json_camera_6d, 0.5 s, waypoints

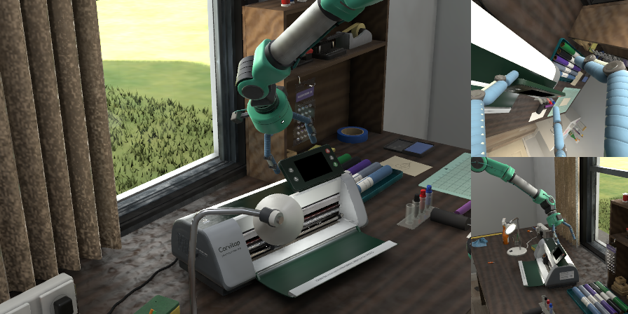R 136 -21 1833, 31 54 78, -56 -55 61, 128. Camera 911, -3 -93 -37
{"arm": {"position": [0.136, -0.021, 1.833], "rotation": [-0.764, 0.631, -0.134, -0.565, -0.555, 0.611], "gripper": 0.128}}

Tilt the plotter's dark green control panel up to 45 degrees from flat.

{"arm": {"position": [0.120, -0.021, 1.818], "rotation": [-0.763, 0.631, -0.145, -0.570, -0.550, 0.610], "gripper": 0.088}}
